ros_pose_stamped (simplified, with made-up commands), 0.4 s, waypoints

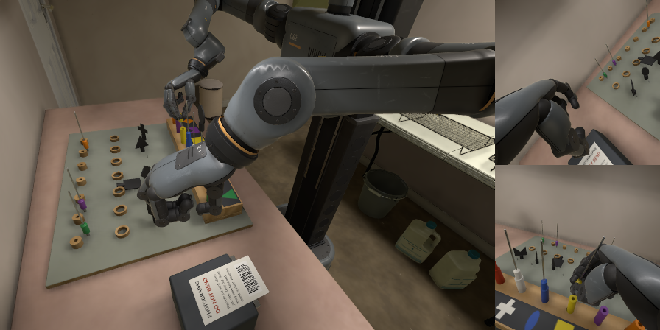R 472 -74 964, 10 47 -88, 99 -3 10, 0, tips 17 42 122, 24 56 123, 6 59 125, -14 43 57. L 571 351 1023, 0 0 -100, -96 28 0, 20, tips 17 -21 108, 26 -72 109, 6 -44 74, -13 -40 66. Base. Camera 621 606 1315, -40 -69 -60, -90 43 10
right_pose: {position: {x: 0.4715, y: -0.0736, z: 0.9644}, orientation: {x: -0.685, y: -0.684, z: -0.208, w: 0.135}}
right_gripper: {position: 0.0000}
right_thumb: {thumb_x: 0.0166, thumb_y: 0.0420, thumb_z: 0.1217}
right_index: {index_x: 0.0243, index_y: 0.0558, index_z: 0.1234}
right_middle: {middle_x: 0.0056, middle_y: 0.0594, middle_z: 0.1250}
right_ring: {ring_x: -0.0135, ring_y: 0.0425, ring_z: 0.0566}
left_pose: {position: {x: 0.5711, y: 0.3514, z: 1.0232}, orientation: {x: -0.598, y: 0.801, z: 0.000, w: 0.001}}
left_gripper: {position: 0.0198}
left_thumb: {thumb_x: 0.0171, thumb_y: -0.0214, thumb_z: 0.1080}
left_index: {index_x: 0.0262, index_y: -0.0717, index_z: 0.1091}
left_middle: {middle_x: 0.0056, middle_y: -0.0437, middle_z: 0.0744}
left_ring: {ring_x: -0.0131, ring_y: -0.0401, ring_z: 0.0665}
base: {forward: 0.0000, left: 0.0000, turn_left: 0.000}

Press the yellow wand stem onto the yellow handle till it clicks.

right_pose: {position: {x: 0.4690, y: -0.0730, z: 0.9639}, orientation: {x: -0.686, y: -0.689, z: -0.205, w: 0.108}}
right_thumb: {thumb_x: 0.0206, thumb_y: 0.0620, thumb_z: 0.1127}
right_index: {index_x: 0.0233, index_y: 0.0476, index_z: 0.1194}
right_middle: {middle_x: 0.0056, middle_y: 0.0389, middle_z: 0.1135}
right_ring: {ring_x: -0.0134, ring_y: 0.0421, ring_z: 0.0569}
left_pose: {position: {x: 0.5706, y: 0.3517, z: 1.0233}, orientation: {x: -0.598, y: 0.801, z: -0.001, w: 0.001}}
left_gripper: {position: 0.0202}
left_thumb: {thumb_x: 0.0171, thumb_y: -0.0208, thumb_z: 0.1085}
left_index: {index_x: 0.0264, index_y: -0.0721, index_z: 0.1085}
left_middle: {middle_x: 0.0056, middle_y: -0.0437, middle_z: 0.0746}
left_ring: {ring_x: -0.0132, ring_y: -0.0401, ring_z: 0.0666}
